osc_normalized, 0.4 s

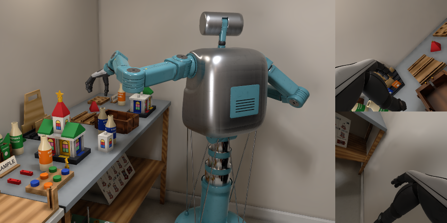R 249 -350 0, -9 0 -100, 100 0 -9, 96, tips 15 -12 123, 21 106 124, 4 106 125. L 343 559 214, 9 8 -99, -72 -68 -12, 73, tips 16 -3 125, 21 -90 126, 4 -90 126. Base. Camera -1279 1075 664, 82 -48 -31, -49 -87 4

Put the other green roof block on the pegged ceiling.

[0.000, 0.000, 0.000, 0.000, 0.000, 0.000, -1.00, 0.000, 0.000, 0.000, 0.000, 0.000, 0.000, 0.000, 0.000, 0.000, -0.069, 0.063, -0.047, 0.000, 0.000, 0.000, -0.51, 0.000, 0.000, 0.000, 0.000, 0.000, 0.000, 0.000, 0.000, 0.000, 0.000, 0.000, 0.000]
